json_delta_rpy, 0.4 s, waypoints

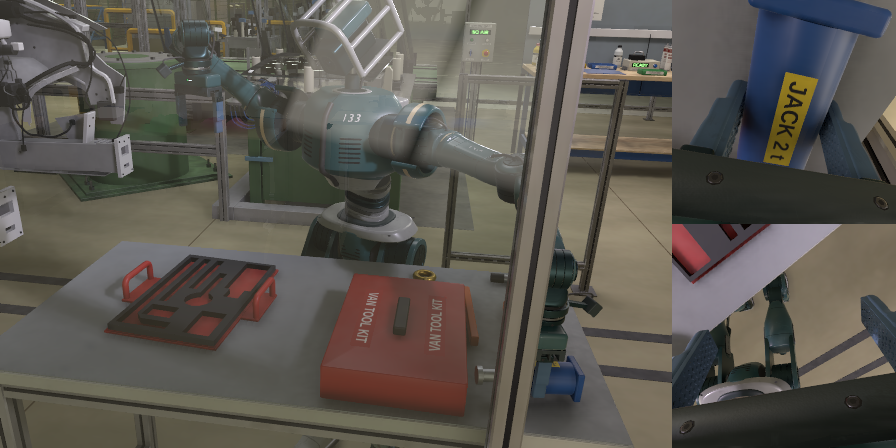R 351 -224 342, 0 0 -100, 0 -100 0, 110. L 446 654 38, -1 0 -100, 84 54 -1, 54. Base. Camera 1338 846 641, -77 -52 -36, -57 82 2

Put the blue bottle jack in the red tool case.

{"right": {"position": {"x": -1.9, "y": -2.7, "z": 0.2}, "rotation": {"roll": 0.2, "pitch": -0.1, "yaw": 0.0}}, "left": {"position": {"x": 0.2, "y": -36.9, "z": 94.4}, "rotation": {"roll": 0.2, "pitch": -0.6, "yaw": 2.6}, "grip": 0.41}, "base": {"forward": 0.1, "left": 0.1, "turn_left": 0.0}}
